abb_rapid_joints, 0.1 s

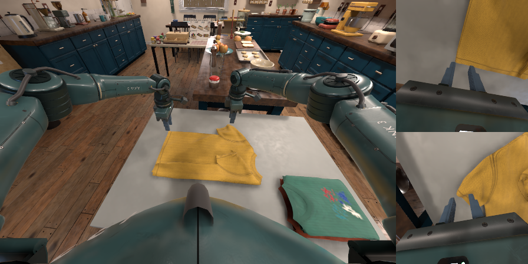R joints 92 15 -112 46 105 -76 -56, 621 -170 870, 1 -2 -100, -100 9 -1, 32. L joints 94 20 -113 65 -77 72 -54, 575 142 864, 0 0 -100, -99 11 0, 31. Torso joints 371. Base. Head 0 46. Camera 110 0 1300, 69 0 -72, 0 -100 0
T_ROB_R: MoveAbsJ [91.5,14.6,-112.3,46.0,105.2,-75.8,-55.8], vmax, fine, tool0;
T_ROB_R: g_MoveTo 31.5;
T_ROB_L: MoveAbsJ [93.8,20.2,-112.8,64.8,-77.5,72.3,-54.1], vmax, fine, tool0;
T_ROB_L: g_MoveTo 30.9;
Set_torso [371.4];
Set_base [0.0,0.0,0.0];
Set_head [0.0,46.1];

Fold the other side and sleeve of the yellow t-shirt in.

T_ROB_R: MoveAbsJ [89.6,13.9,-112.1,44.6,104.4,-74.6,-56.0], vmax, fine, tool0;
T_ROB_L: MoveAbsJ [92.4,19.8,-113.1,64.0,-78.1,71.1,-54.3], vmax, fine, tool0;
Set_base [-0.1,0.0,0.0];
Set_head [-0.1,46.0];
